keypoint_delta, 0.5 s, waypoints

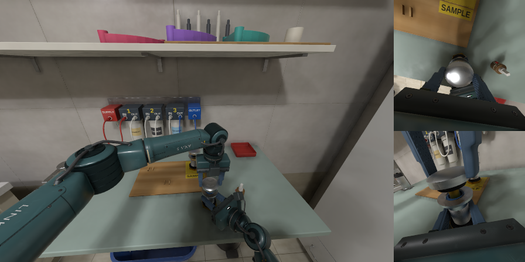R 49 480 363, -60 18 78, 79 0 61, 40. L 52 399 360, -2 100 2, 100 2 9, 64. Base. Camera 522, 0 45 89, 100 0 0

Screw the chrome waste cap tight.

R501501500507501507492502494 L500501500450501421544499578 B500500500
